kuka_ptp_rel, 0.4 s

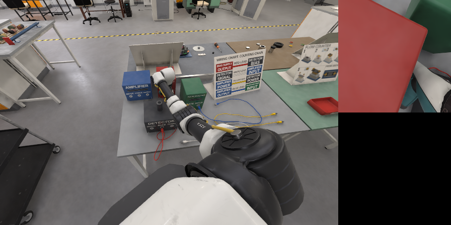R joints 40 18 56 14 -90 127, 588 -404 906, 54 39 -74, -51 -55 -66, 2, tips 17 34 106, 18 57 108, 6 45 63, -10 43 56, -22 42 51. Torso joints 441. Base. Head -38 52. Camera 53 -52 1536, 48 -38 -79, -62 -79 0

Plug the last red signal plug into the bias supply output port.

PTP_REL {A1 -0.27, A2 0.25, A3 0.70, A4 0.28, A5 -0.48, A6 0.05}
GRIP(15.8)
SET_thumb({thumb_x -0.3, thumb_y -14.7, thumb_z 2.6})
SET_index({index_x -1.6, index_y 17.2, index_z 2.2})
SET_middle({middle_x 0.0, middle_y -0.8, middle_z 5.3})
SET_ring({ring_x 0.7, ring_y -2.8, ring_z 2.8})
SET_little({little_x -0.8, little_y -0.1, little_z 1.9})
